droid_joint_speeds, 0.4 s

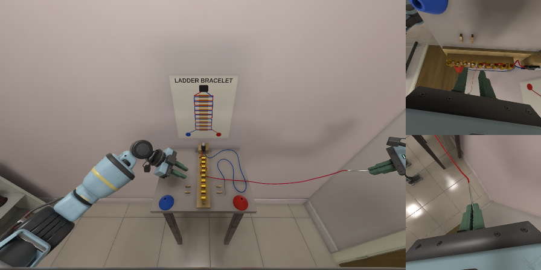R joints 53 67 -17 56 76 -88 -94, 456 -679 167, 26 15 -95, 91 -37 19, 3. L joints 55 31 -45 91 84 -73 117, 486 82 110, -1 -71 -71, 98 -13 12, 25. Torso joints 488. Base. Head 0 40. Camera 137 0 621, 77 0 -64, 0 -100 0

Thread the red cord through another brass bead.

[-0.46, 0.09, 0.11, 0.86, 0.14, -0.05, 1.11, 1.00, 0.00, 0.00, 0.00, 0.00, 0.00, 0.00, 0.00, 0.77, 0.000, 0.000, 0.000, 0.000, 0.00, 0.00]
